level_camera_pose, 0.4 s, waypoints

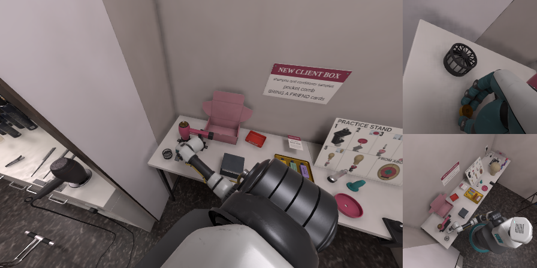R -121 723 479, -1 100 0, -72 -1 69, 15, tips 16 31 124, 24 61 125, 6 61 125, -10 43 56, -22 42 51. Base. Head -45 47. Camera 738, 0 73 68, 100 0 0
R470681370499600500428499569015t500500500i500500500m500500500r500500500l500500500 B500500500 E500500

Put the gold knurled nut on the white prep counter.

R470681370499600500428499569019t500497500i500503500m500503500l501499500 E501499
